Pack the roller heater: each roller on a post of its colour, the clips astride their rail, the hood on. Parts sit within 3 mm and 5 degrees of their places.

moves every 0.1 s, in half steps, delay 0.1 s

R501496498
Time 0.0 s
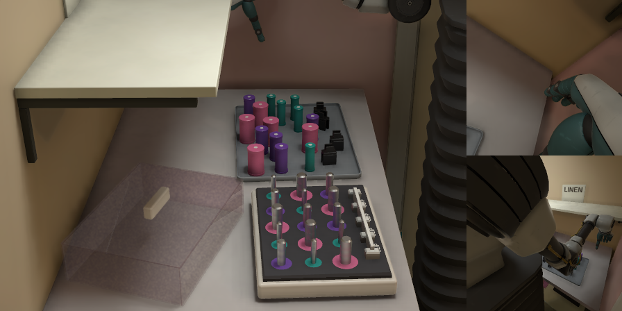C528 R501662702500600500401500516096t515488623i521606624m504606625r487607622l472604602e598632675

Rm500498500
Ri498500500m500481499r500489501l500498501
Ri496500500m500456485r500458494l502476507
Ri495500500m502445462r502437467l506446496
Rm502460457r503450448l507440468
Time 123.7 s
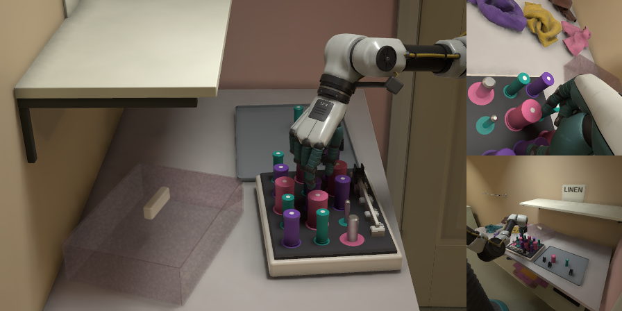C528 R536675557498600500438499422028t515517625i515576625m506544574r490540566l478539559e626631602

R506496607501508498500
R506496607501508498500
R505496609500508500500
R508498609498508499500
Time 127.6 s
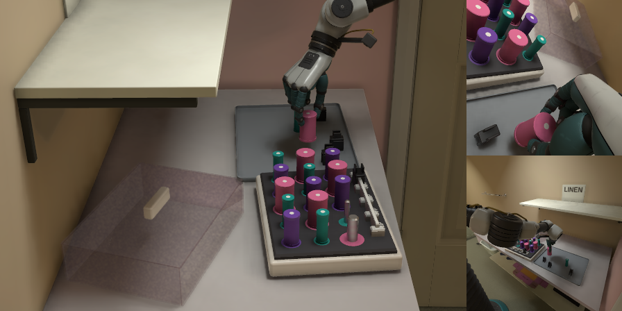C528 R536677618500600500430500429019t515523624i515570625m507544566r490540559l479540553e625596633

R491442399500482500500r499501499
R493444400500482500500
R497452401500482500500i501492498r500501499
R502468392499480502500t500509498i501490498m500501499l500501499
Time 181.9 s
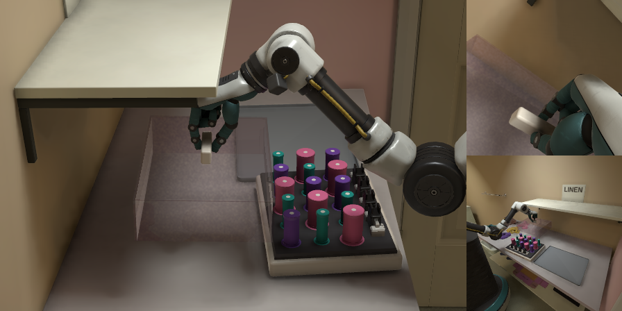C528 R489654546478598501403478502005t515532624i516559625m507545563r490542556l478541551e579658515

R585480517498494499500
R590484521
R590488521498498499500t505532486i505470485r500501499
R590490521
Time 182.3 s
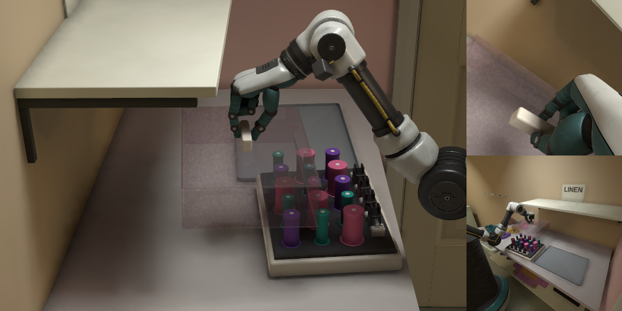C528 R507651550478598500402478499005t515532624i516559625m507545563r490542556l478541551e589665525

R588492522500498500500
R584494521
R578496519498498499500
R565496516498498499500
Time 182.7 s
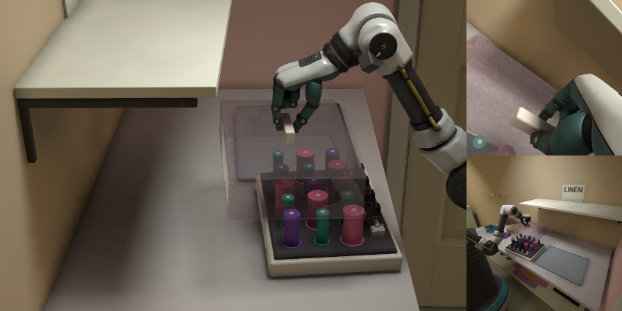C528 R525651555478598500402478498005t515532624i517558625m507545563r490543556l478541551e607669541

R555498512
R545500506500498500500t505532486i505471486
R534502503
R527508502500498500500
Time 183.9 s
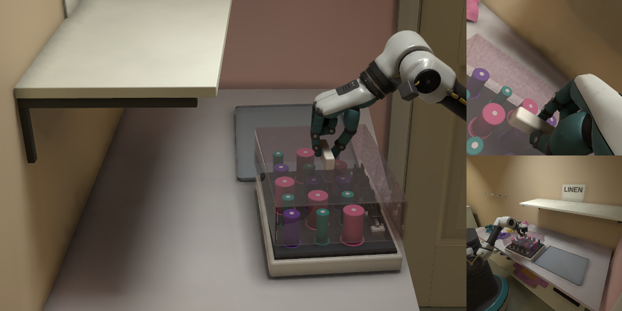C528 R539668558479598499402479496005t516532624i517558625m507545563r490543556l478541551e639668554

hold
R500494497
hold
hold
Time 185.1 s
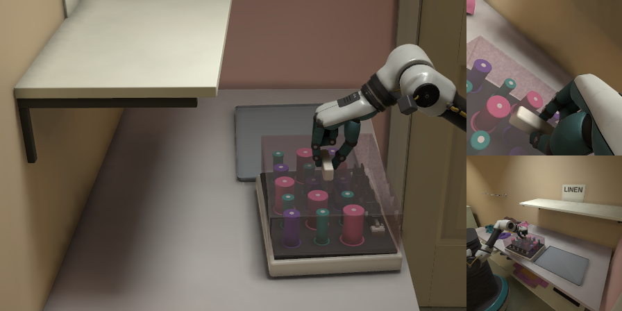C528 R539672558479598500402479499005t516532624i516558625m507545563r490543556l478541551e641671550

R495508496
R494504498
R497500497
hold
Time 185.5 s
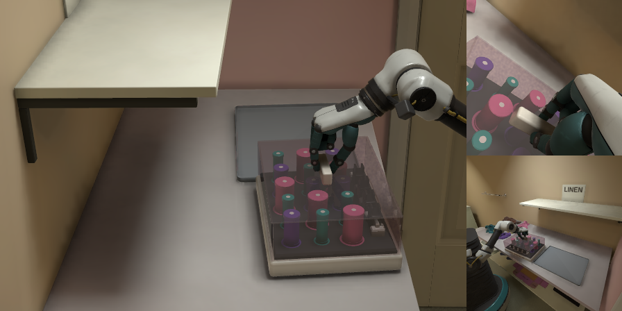C528 R538674558479598500402479499005t515532624i516559625m507545563r490543556l478541551e639672548

hold
Rt505524491i504478491
Rt501508498i501492498
R500496497t500499500i500501500
R500494497t500497500i500503500
Rt500495500i500504500
R501490498t501491499i500511499m500498503r500498504l500500503
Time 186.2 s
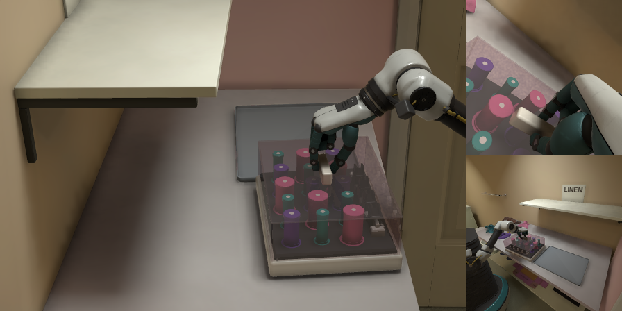C528 R538674558479598500402479499009t515529624i516561626m507545563r490543556l478541551e639673548

R501476498t500493500i499509500m500499503r500499504l500499503
R500458497t500497500m500499507r500498507l501498506
R500436497i500501500m499500506
R501420496m499500506r500500503l500500503
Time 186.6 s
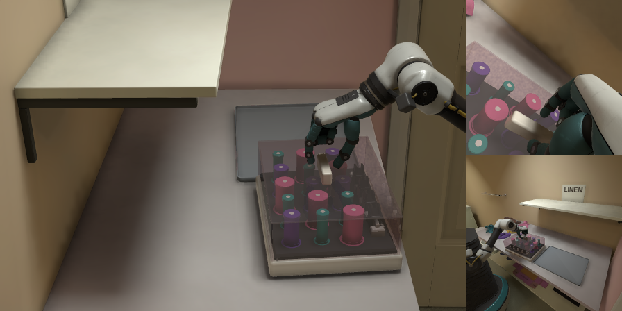C528 R538668558479598500402479499020t515522624i515571626m507544568r490541562l479540556e637669552

R503426497m500500505r500500502l500500502
R500442497m500500502r500500502
R500468497m500500502
Rr500500501l500500501
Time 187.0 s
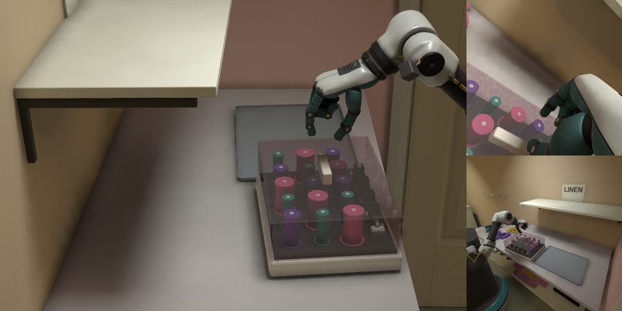C528 R538655558479598500402479499019t515523624i515571625m506543573r490540565l479539559e633664558

Rr500500501
hold
hold
hold
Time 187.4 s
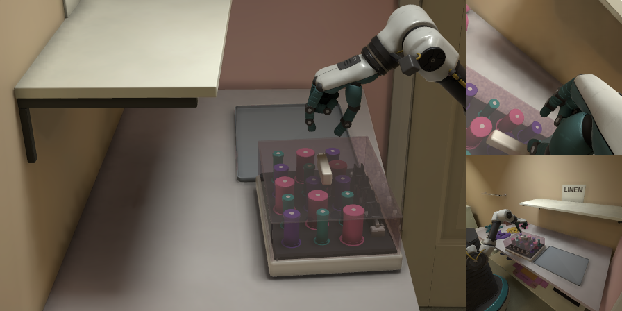C528 R538655558479598500402479499019t515523624i515571625m506543574r490540566l478539559e633664558

hold
hold
hold
hold
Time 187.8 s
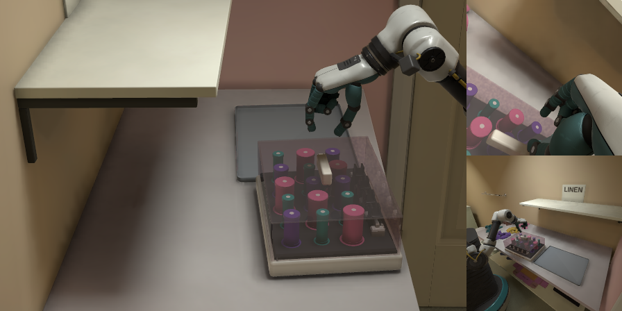C528 R538655558479598500402479499019t515523624i515571625m506543574r490540566l478539560e633664558

done
